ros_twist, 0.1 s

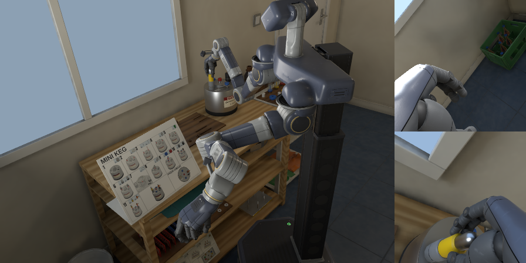R 306 -684 267, 0 0 -100, 43 -90 0, 21, tips 13 27 124, 25 61 125, 7 64 126, -10 43 56, -22 41 51. L 445 501 258, 0 0 -100, -95 -33 0, 45, tips 15 -17 124, 24 -76 126, 7 -77 125, -10 -40 66, -21 -40 60. Base. Camera 406 1125 979, 1 -85 -52, -100 4 -8

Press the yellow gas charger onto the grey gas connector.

right_twist: {linear: {x: -0.002, y: 0.001, z: -0.006}, angular: {x: 0.00, y: 0.00, z: 0.00}}
right_gripper: {position: 0.007}
right_thumb: {thumb_x: -0.025, thumb_y: -0.165, thumb_z: 0.060}
right_index: {index_x: 0.020, index_y: 0.076, index_z: 0.021}
right_middle: {middle_x: 0.007, middle_y: 0.090, middle_z: 0.045}
right_ring: {ring_x: 0.000, ring_y: 0.000, ring_z: 0.000}
right_little: {little_x: 0.000, little_y: 0.000, little_z: 0.000}
left_twist: {linear: {x: 0.000, y: 0.000, z: 0.000}, angular: {x: 0.00, y: 0.00, z: 0.00}}
left_gripper: {position: 0.044}
left_thumb: {thumb_x: 0.000, thumb_y: 0.000, thumb_z: 0.000}
left_index: {index_x: 0.000, index_y: 0.000, index_z: 0.000}
left_middle: {middle_x: 0.000, middle_y: 0.000, middle_z: 0.000}
left_ring: {ring_x: 0.000, ring_y: 0.000, ring_z: 0.000}
left_little: {little_x: 0.000, little_y: 0.000, little_z: 0.000}
cmd_vel: {linear: {x: 0.000, y: 0.000}, angular: {z: 0.00}}
